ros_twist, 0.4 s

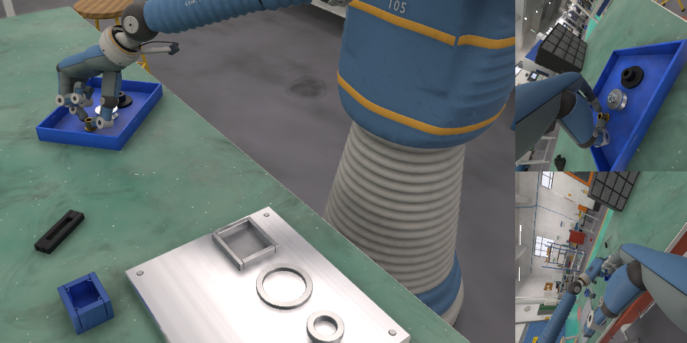R 487 -447 256, 36 93 4, 85 -31 -43, 154, tips 26 -17 196, 37 167 198, 7 168 200, -22 168 194. L 836 -312 3, 36 10 -93, -37 93 -4, 11, tips 29 -48 176, 32 -99 178, 11 -71 105, -19 -68 93. Camera 1078 784 628, -45 -67 -59, -83 56 1

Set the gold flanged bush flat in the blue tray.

right_twist: {linear: {x: 0.000, y: 0.000, z: 0.000}, angular: {x: 0.00, y: 0.00, z: 0.00}}
right_gripper: {position: 0.154}
right_thumb: {thumb_x: 0.000, thumb_y: 0.000, thumb_z: 0.000}
right_index: {index_x: 0.000, index_y: 0.000, index_z: 0.000}
right_middle: {middle_x: 0.000, middle_y: 0.000, middle_z: 0.000}
right_ring: {ring_x: 0.000, ring_y: 0.000, ring_z: 0.000}
left_twist: {linear: {x: -0.020, y: -0.003, z: 0.140}, angular: {x: 0.00, y: 0.00, z: 0.00}}
left_gripper: {position: 0.016}
left_thumb: {thumb_x: 0.000, thumb_y: 0.000, thumb_z: 0.000}
left_index: {index_x: 0.000, index_y: -0.005, index_z: 0.000}
left_middle: {middle_x: 0.000, middle_y: 0.001, middle_z: 0.028}
left_ring: {ring_x: 0.000, ring_y: 0.007, ring_z: 0.027}
